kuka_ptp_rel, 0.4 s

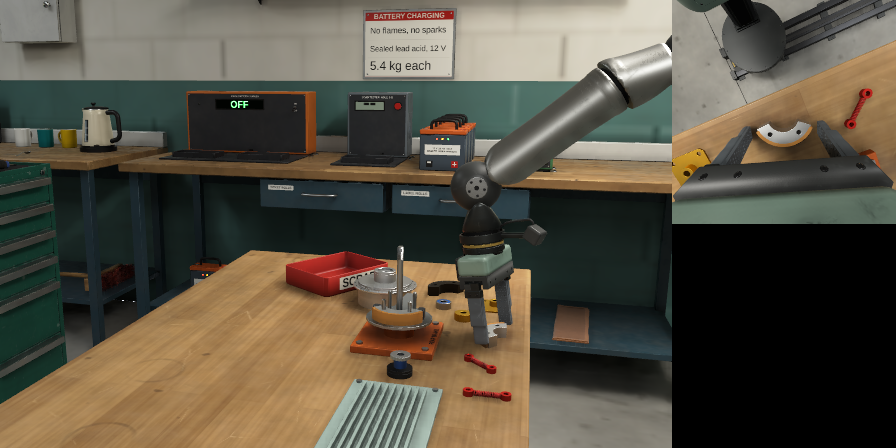R joints 15 18 20 111 -2 61 24, 457 30 23, -17 6 -98, 31 95 0, 93. Torso joints 395. Camera 418 1104 406, 26 -94 -21, -96 -27 0

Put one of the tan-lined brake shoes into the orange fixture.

PTP_REL {A1 -0.13, A2 0.48, A3 -0.09, A4 0.31, A5 -0.17, A6 -0.77, A7 0.13}
